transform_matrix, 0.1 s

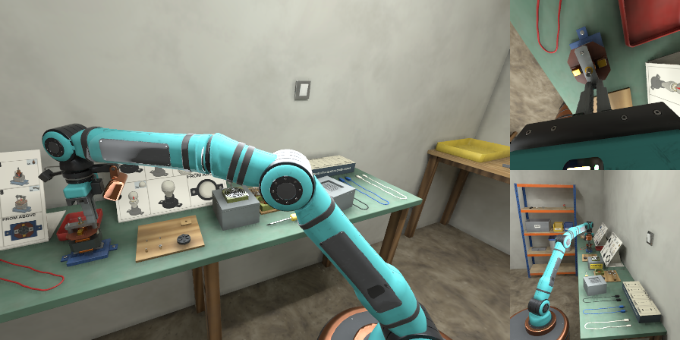R 796 578 122, 0 0 -100, 89 -45 0, 8. Camera 63 644 521, 66 -65 -39, -69 -72 2
matrix: 0.452 0.892 -0.001 0.796 0.892 -0.452 -0.004 0.578 -0.004 0.001 -1.000 0.122; gripper: 0.008

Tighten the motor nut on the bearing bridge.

matrix: 0.644 0.765 -0.002 0.797 0.765 -0.644 -0.003 0.579 -0.004 0.000 -1.000 0.122
